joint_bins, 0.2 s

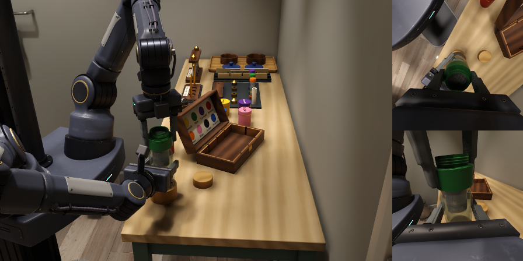R joints 37 58 46 116 38 36 47, 378 31 106, -10 98 -18, 99 10 0, 63. L joints -10 28 35 101 -31 74 11, 378 26 183, 0 0 -100, 72 70 0, 63. Torso joints 512. Base. Camera 813 -777 672, -34 82 -46, 93 37 -2

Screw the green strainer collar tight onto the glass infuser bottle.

128 128 128 128 128 128 128 123 138 132 143 128 121 131 50 131 128 128 128 128
